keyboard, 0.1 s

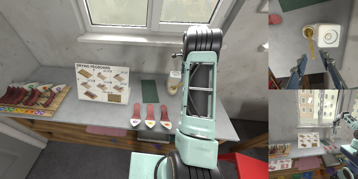R 380 544 636, 23 97 1, -5 0 100, 46. Base. Head 6 49. Camera 762, 0 75 66, 100 0 0

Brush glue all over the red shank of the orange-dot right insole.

> a1 r7 w2 j6
